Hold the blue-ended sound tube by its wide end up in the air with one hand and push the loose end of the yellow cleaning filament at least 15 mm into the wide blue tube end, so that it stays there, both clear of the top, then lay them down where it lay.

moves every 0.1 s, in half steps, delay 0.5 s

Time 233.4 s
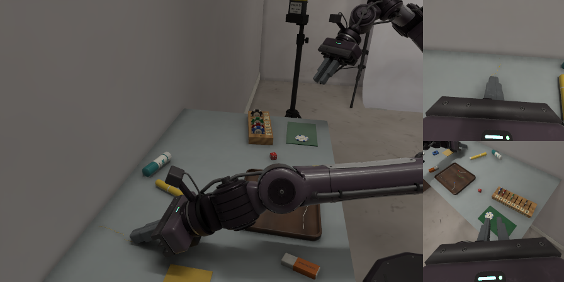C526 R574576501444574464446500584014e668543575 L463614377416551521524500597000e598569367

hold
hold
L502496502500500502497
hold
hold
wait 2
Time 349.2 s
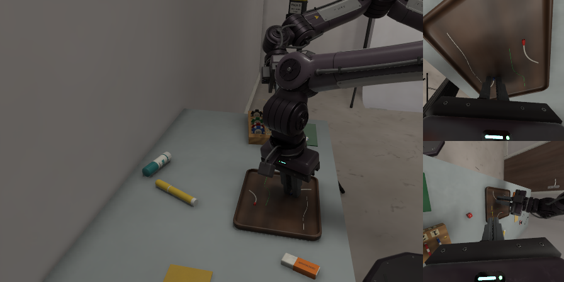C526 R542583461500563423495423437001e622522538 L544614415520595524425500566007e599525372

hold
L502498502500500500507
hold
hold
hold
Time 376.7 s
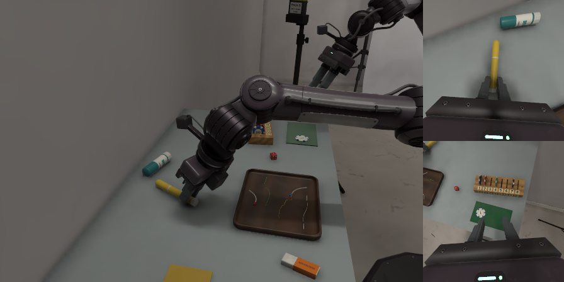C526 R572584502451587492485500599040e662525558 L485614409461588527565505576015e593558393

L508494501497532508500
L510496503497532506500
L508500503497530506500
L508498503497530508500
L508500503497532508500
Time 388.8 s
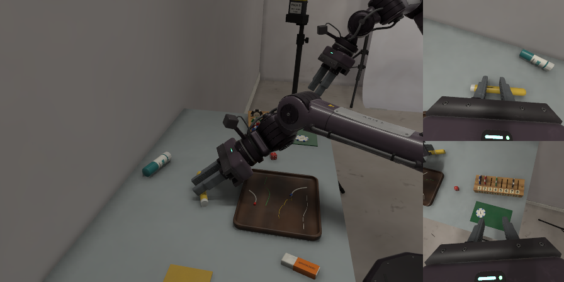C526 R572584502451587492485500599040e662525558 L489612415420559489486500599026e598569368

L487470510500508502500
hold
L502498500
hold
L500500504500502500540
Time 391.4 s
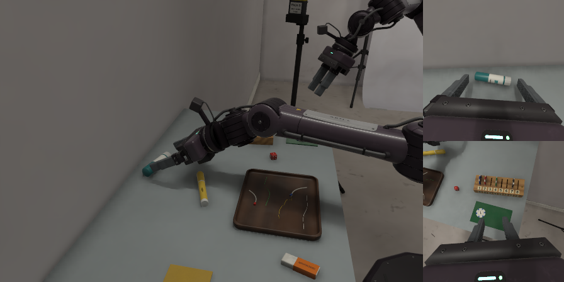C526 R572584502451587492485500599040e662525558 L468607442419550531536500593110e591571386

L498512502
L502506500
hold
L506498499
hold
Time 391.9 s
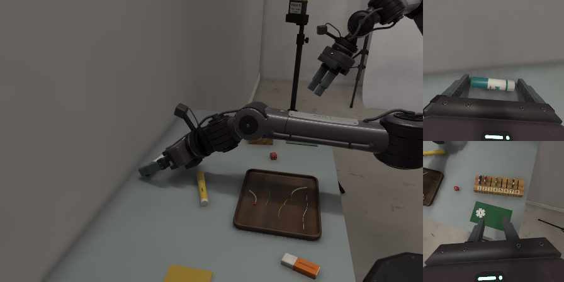C526 R572584502451587492485500599040e662525558 L461613445423553536543500591110e590574403

hold
hold
hold
L508498499500500500496
hold
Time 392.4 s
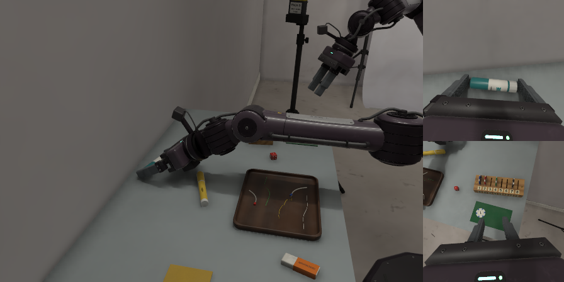C526 R572584502451587492485500599040e662525558 L461614445423553536542500591110e590575406

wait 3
L508498499500500500496
hold
L508498499500500500496
hold
L508498499500500500496
hold
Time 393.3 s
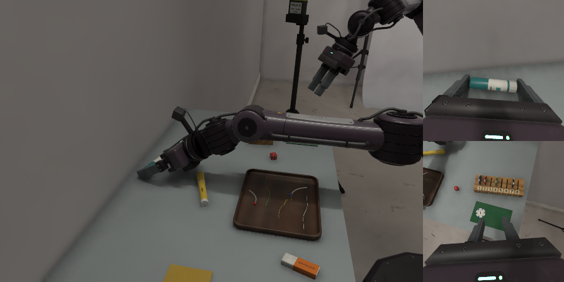C526 R572584502451587492485500599040e662525558 L461614445423553536542500591102e590575407

hold
hold
L508498497500500500496
hold
hold
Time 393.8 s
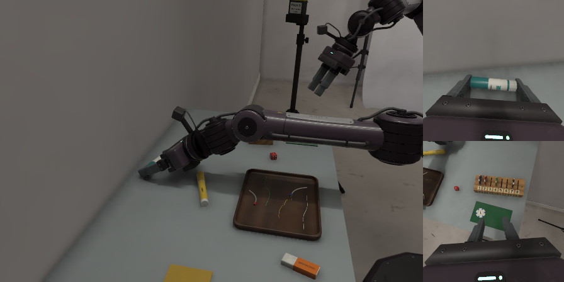C526 R572584502451587492485500599040e662525558 L461614445423553536542500591097e590575407

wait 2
L512490499
L518478498
L530462494500500498500
L542456495497498492500
L554464500494496481500
L563478505490494471500
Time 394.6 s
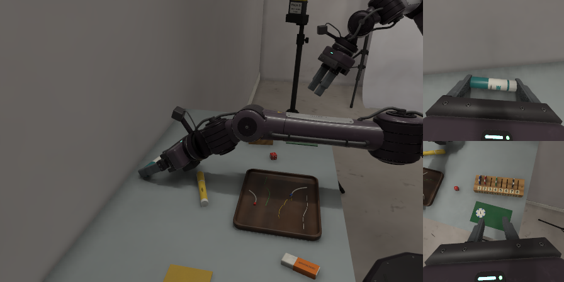C526 R572584502451587492485500599040e662525558 L461613445423553536542500591097e590575405

L565490508488492467500
L568500510488492465500
L570504510488492465500
L569504508488492467500
L563504508488494469500e514484601
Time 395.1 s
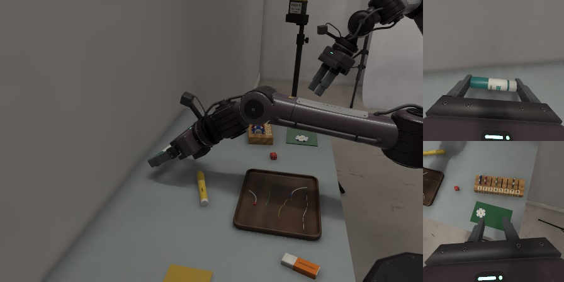C526 R572584502451587492485500599040e662525558 L471605444428562532540499592097e591565395

L558502509491494473500e519494605
L554494510491494477500
L559502507491494475500
L563512503491492473500
L554526498491494475500e507486507
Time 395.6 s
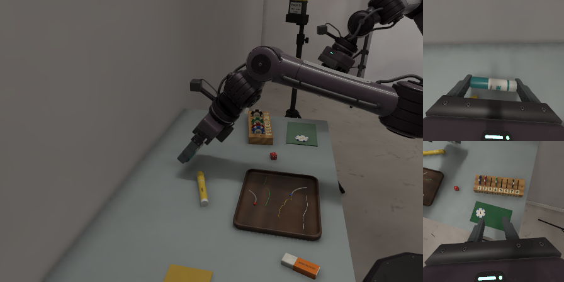C526 R572584502451587492485500599040e662525558 L489606447451585519533498594097e593558412

L542536495494496481500e502494500
L528532495497498490500e498504496
L514524498e497504494
L508516497e497504494
L506510497500500500500e498506498
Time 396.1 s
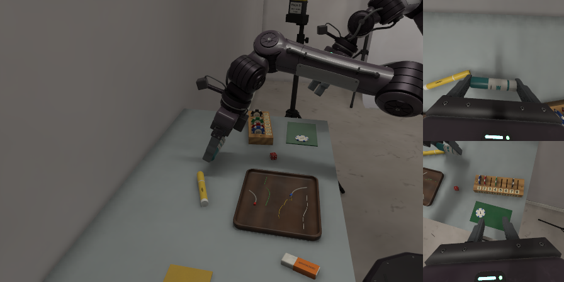C526 R572584502451587492485500599040e662525558 L501607449470595509527499596097e597554423

L506508497
L504506498
hold
hold
hold
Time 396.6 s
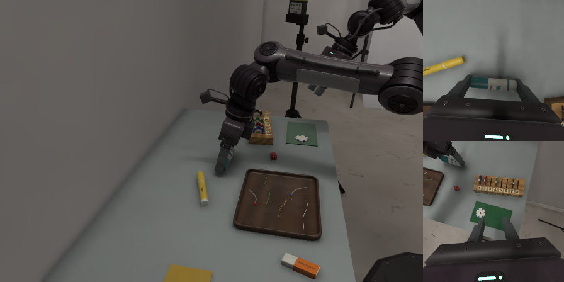C526 R572584502451587492485500599040e662525558 L506614449477597506526500597097e596554421

hold
hold
L508500497
hold
hold
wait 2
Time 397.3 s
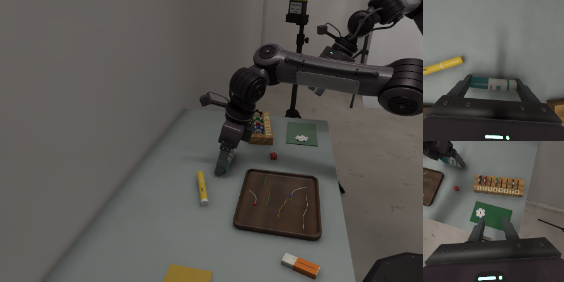C526 R572584502451587492485500599040e662525558 L506615449477597506526500597097e596554421

L506502497
hold
hold
hold
L504502498500500500514
hold
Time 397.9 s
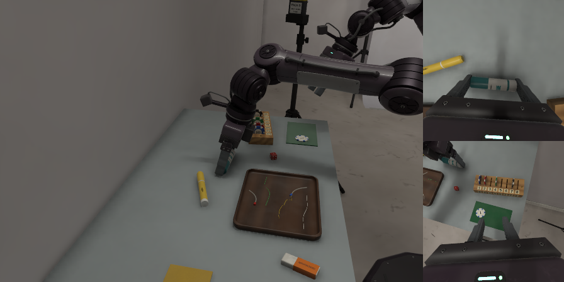C526 R572584502451587492485500599040e662525558 L506615449476597506526500597097e596553420

hold
hold
hold
hold
hold
hold
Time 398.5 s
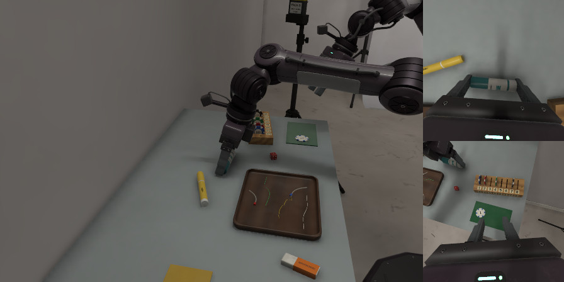C526 R572584502451587492485500599040e662525558 L506615448476597506526501597097e596553420

hold
L510484497
L513468494
L515456494
L515450494
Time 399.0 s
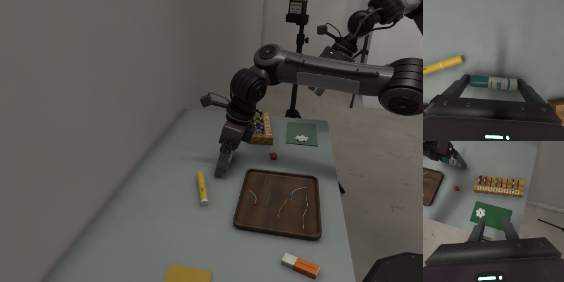C526 R572584502451587492485500599040e662525558 L506616448477597506526500597110e596554420

L516458496
L512472497
L508486497
hold
hold
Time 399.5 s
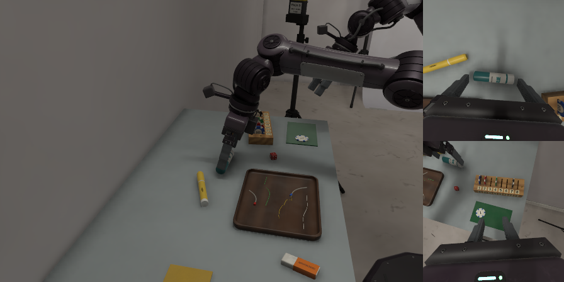C526 R572584502451587492485500599040e662525558 L508607448476597506526500597110e598549419

L503498496506484497496
L503498492514470496500
L503500490517458494500e495504489
L502498486519448492500e496500486
L503496488521446491496e494504487
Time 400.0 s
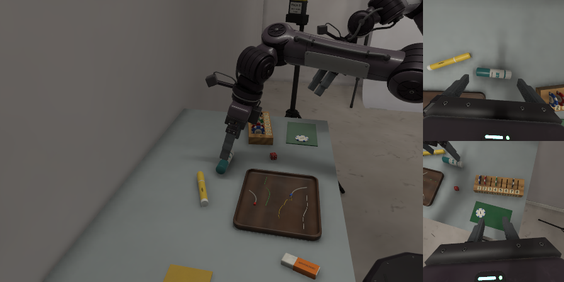C526 R572584502451587492485500599040e662525558 L509603448476597506526500597110e599547419

L503498490521446491500e493510489
L503502488521446489496e493510491
L501506490521446487500e493512491
L501508494521446487496e495510493
L502510498518446486500e494514497
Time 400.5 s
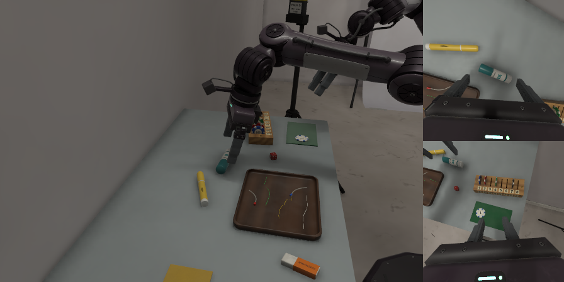C526 R572584502451587492485500599040e662525558 L509602445479597513484484597102e598547416

L504510500518446484496e494514499
L504510502518446484500e492520503
L502508502516450486496e494516501
L502506504514456486500e494514501
L504506500513464488496
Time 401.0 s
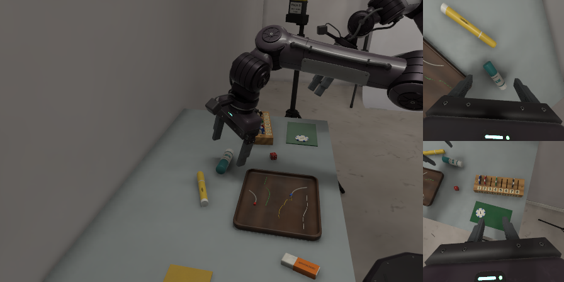C526 R572584502451587492485500599040e662525558 L508604444482596521435472571094e596549413

L504506500509474491500
L504502500505486495496
Le500502498
L506498497500500500496
hold
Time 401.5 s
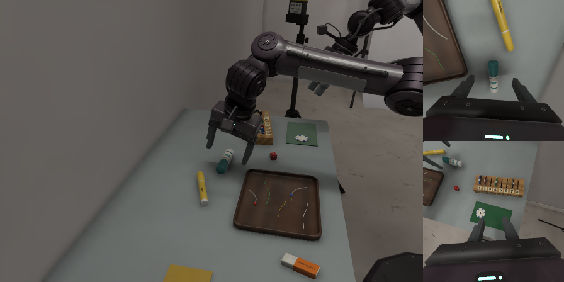C526 R572584502451587492485500599040e662525558 L507607444485595528407476528082e595552412

L506498499500500500496
hold
L504500500500500500496
hold
L506500499500500502496
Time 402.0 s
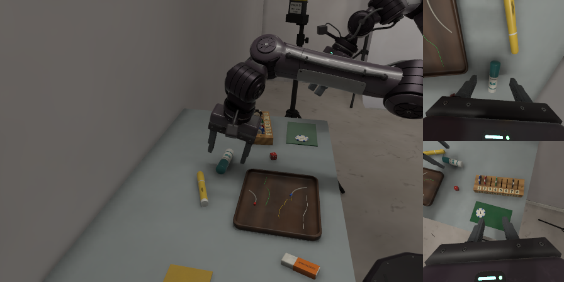C526 R572584502451587492485500599040e662525558 L507607444485595529406478525074e595552412

hold
L504498498500500500496
hold
L506500499500500500496
hold
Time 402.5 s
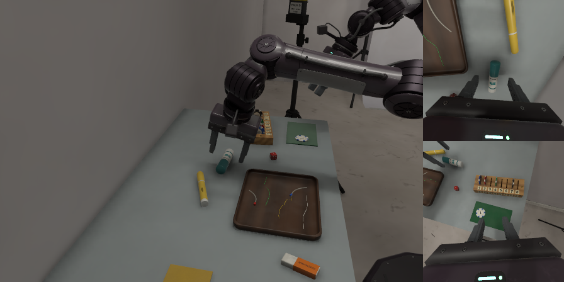C526 R572584502451587492485500599040e662525558 L507607445485595529406477524062e595552412

L506500497500500500496
L504498500
L504498500500500500496
hold
L506500499500500502496
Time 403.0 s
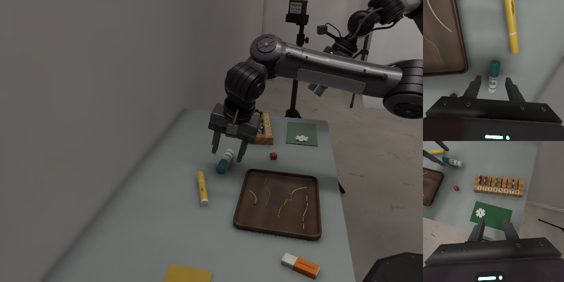C526 R572584502451587492485500599040e662525558 L507607444485595529406478524054e595552412

hold
L504500498500500500496
hold
hold
hold
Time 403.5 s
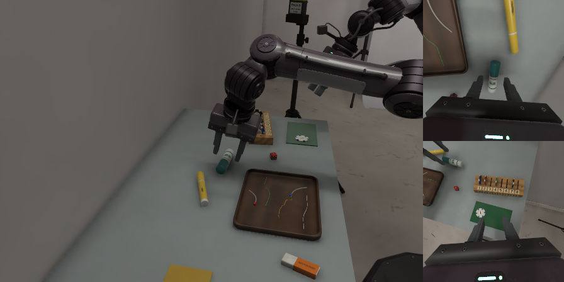C526 R572584502451587492485500599040e662525558 L507607445485595529406478525042e595552412

L503502494500500500497
L501506490
L499510488
L496514486
L497516490
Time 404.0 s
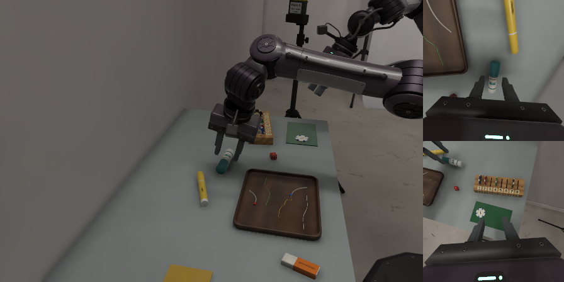C526 R572584502451587492485500599040e662525558 L507607444485595529406478525038e595553412

L499518494
L500516500
L500514502
L502510502
L504506502
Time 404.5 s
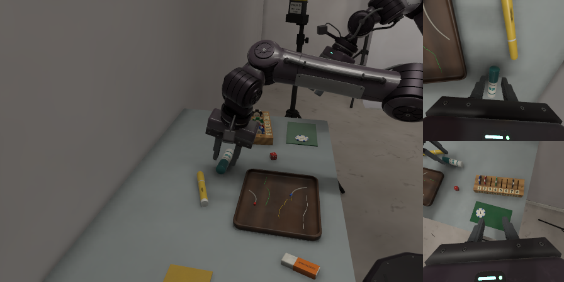C526 R572584502451587492485500599040e662525558 L505611442485595528406478525035e594555412

hold
L506500499
hold
hold
L506498499500500500496
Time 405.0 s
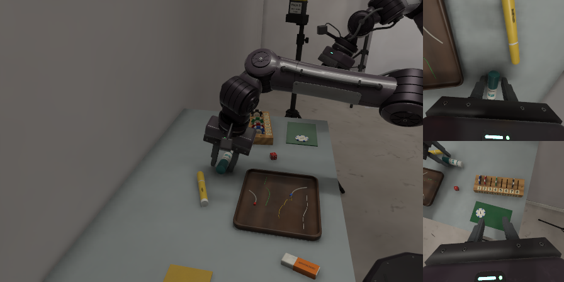C526 R572584502451587492485500599040e662525558 L505614442485595528406478525035e594557412

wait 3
L504500498500500502496
hold
L504500498500500500496
L506498499
L506498499500500500496
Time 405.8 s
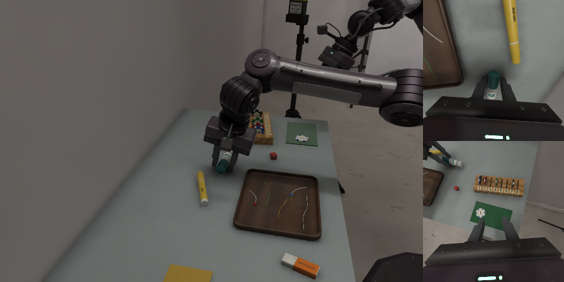C526 R572584502451587492485500599040e662525558 L505614442485595528406478525031e594557412

hold
L504500500500500500496
hold
L506498499500500500505
hold
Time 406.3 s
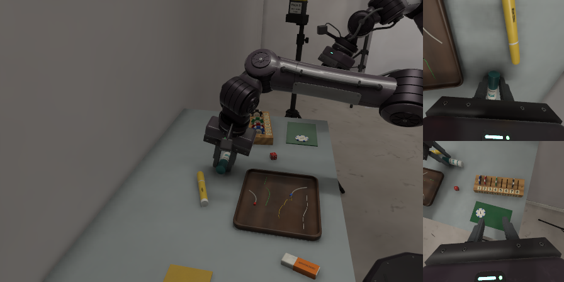C526 R572584502451587492485500599040e662525558 L505614442485595528406478525024e594557412

hold
L508490497
L510478497
L514458496
L515442494500500504500
L513436488498508514500e512454464
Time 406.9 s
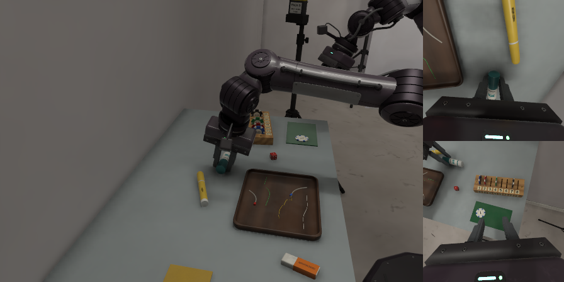C526 R572584502451587492485500599040e662525558 L505614442485595528406478525024e594557412

L508436479491518525500e516448432
L498438468488524534500
L489446461488524536500
L481452458486524536500
L474456455484524536500
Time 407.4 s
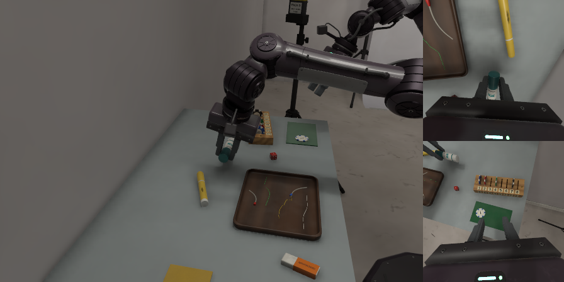C526 R572584502451587492485500599040e662525558 L506602441481594528408473527024e596548408

L474458453482522536500
L474460451480520537500
L472464449478520535500
L470468449476520535500
L466478448474518533500
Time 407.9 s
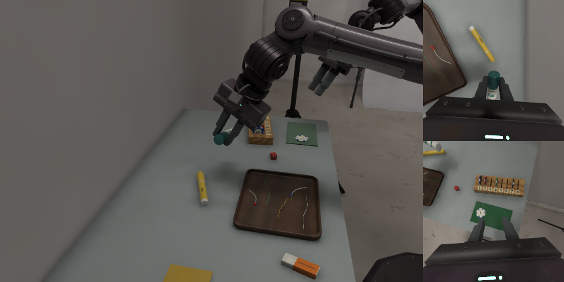C526 R572584502451587492485500599040e662525558 L502588430456587523430451552024e602539386

L461486446474516533500e502522466
L458496449474516533500e500530466
L458504449472514534500e498532468
L458506451470512532500e494536470
L458508451468510532500e493540473
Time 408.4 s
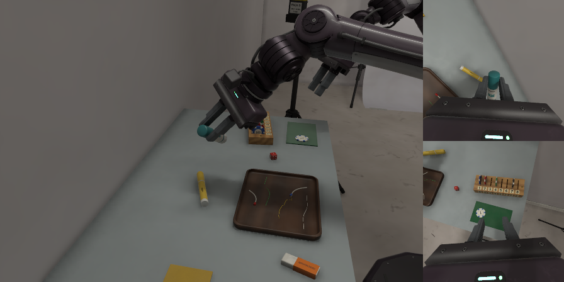C526 R572584502451587492485500599040e662525558 L493579416433573516460447575024e608537373

L458510451468510532500e493540477
L458508451465508530500e492540483
L458506449465506528500e491538489
L458508451465504528500e487536495
L458510451467504526500e486538500
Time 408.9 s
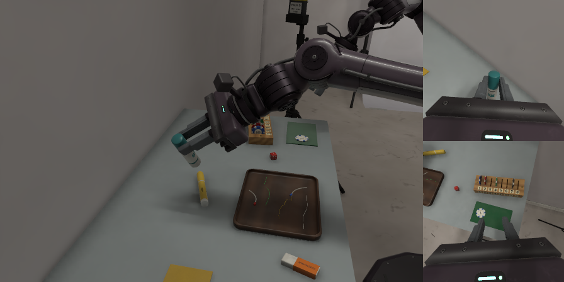C526 R572584502451587492485500599040e662525558 L480580402415552508485463592024e608546364

L460512452473502523500e482542504
L465524458484502514500e479538513
L472538467
L484542482
L495542493
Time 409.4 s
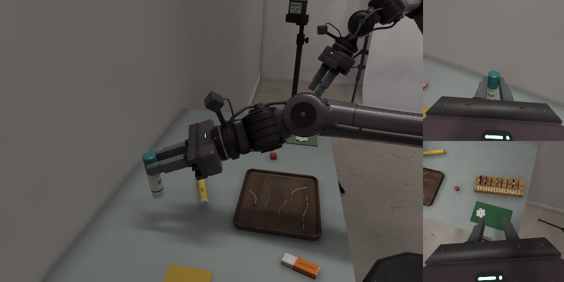C526 R572584502451587492485500599040e662525558 L468583387404530499497493600024e605556360

L502528498
L504514502
L504506502
hold
hold
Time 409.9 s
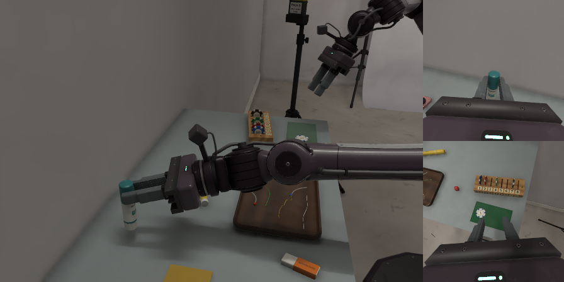C526 R572584502451587492485500599040e662525558 L460594379403524498498500600024e602564362

hold
hold
hold
L502494504
L501494506
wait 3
L504498500500500500509
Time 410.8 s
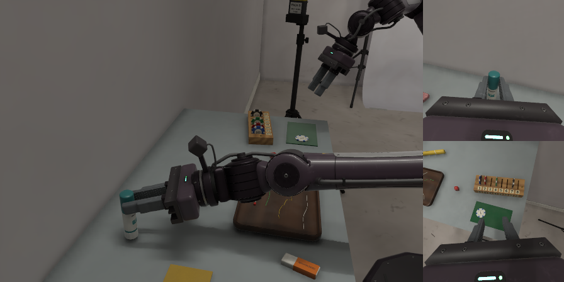C526 R572584502451587492485500599040e662525558 L460596379403524498498500600024e601565363

L506500501
L506502501
L504502502
L502502502
hold
L502498502
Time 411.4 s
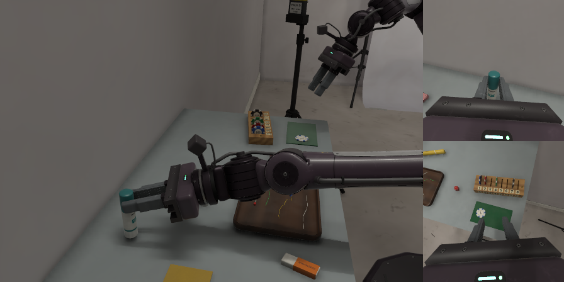C526 R572584502451587492485500599040e662525558 L460596380403524498498499600024e601565363

hold
hold
L504498502
L504500502
hold
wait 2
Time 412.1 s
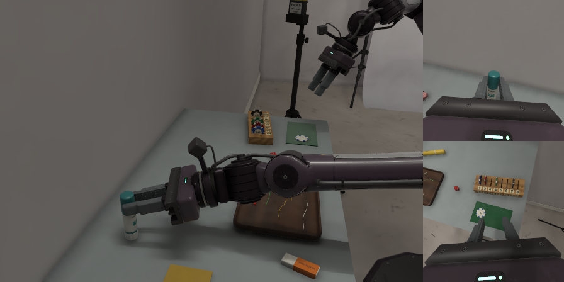C526 R572584502451587492485500599040e662525558 L460597380403524498498500600024e601566363

L502498502
L502500502
hold
hold
hold
L502500502500500500531
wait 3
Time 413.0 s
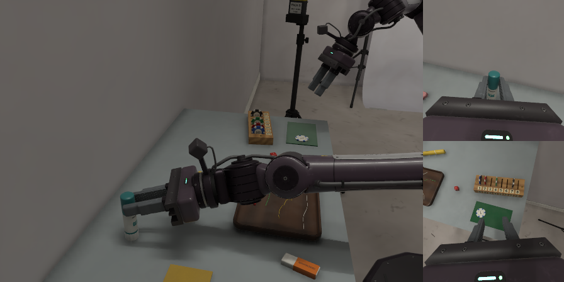C526 R572584502451587492485500599040e662525558 L460598380403523498498500600024e601566363

hold
hold
hold
L504496500
hold
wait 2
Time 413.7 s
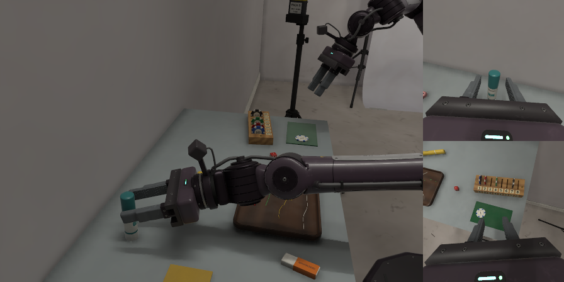C526 R572584502451587493485500599040e662525558 L460598380403524498498500600055e601566363

L514492502
L532486502
L561474501
L583466504
L592462509
L592460513498500498500
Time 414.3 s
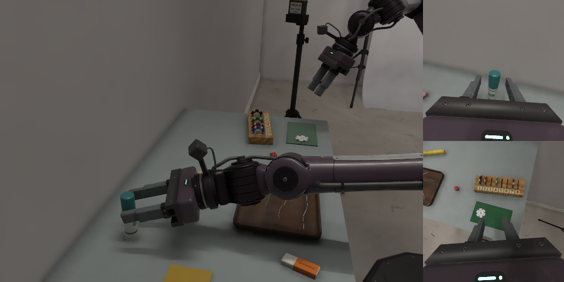C526 R572584502451587492485500599040e662525558 L461598380403524498498500600055e602566362

L589462520499502490500e550488460
L590464525498506480500e541480473
L590464527497506474500e532482482
L590464527497506472500
L592466527497508472500
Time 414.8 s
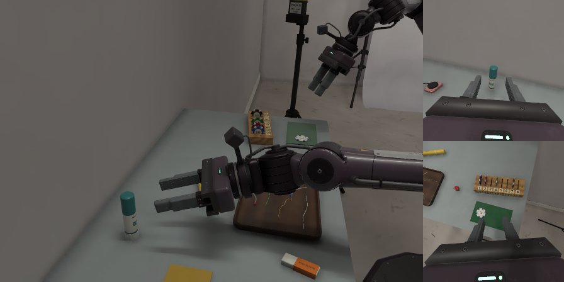C526 R572584502451587492485500599040e662525558 L480591381403524498498500600055e617562345

L594472529497508472500
L596484529499506472500
L598496529499506472500
L600510528497508472500e510482501
L600518530497508472500
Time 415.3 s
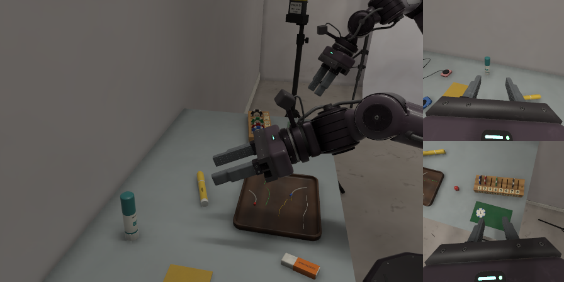C526 R572584502451587492485500599040e662525558 L505581388409542502504502600055e627559339

L600520530498508470500
L600520528499508472500
L594518525499508474500e510482503
L583516522499506476500e517470504
L565512518498504482500e517470504
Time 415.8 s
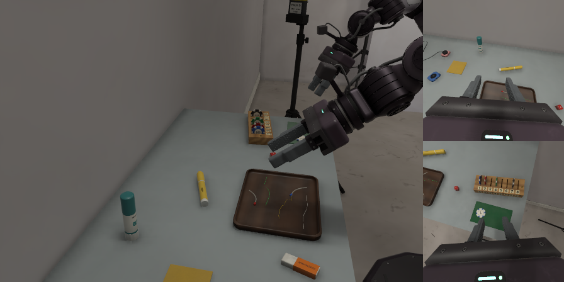C526 R572584502451587492485500599040e662525558 L531580396423563507512503599055e632556337

L548508514498504486500e513476505
L527504507e506486503
hold
L502500502500500498500
hold
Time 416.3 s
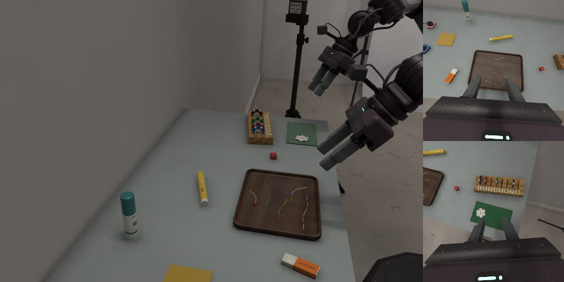C526 R572584502451587492485500599040e662525558 L556585402439579511519500598055e636552337

hold
hold
hold
hold
hold
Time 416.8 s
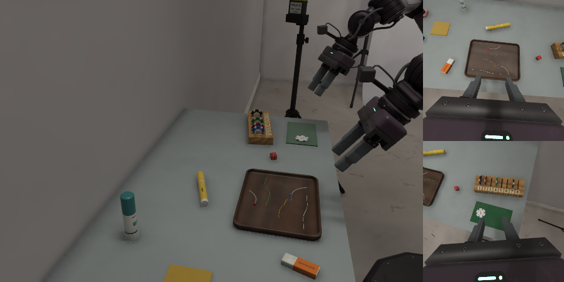C526 R572584502451587492485500599040e662525558 L560586403444582512520500598055e637550337

hold
hold
hold
hold
hold
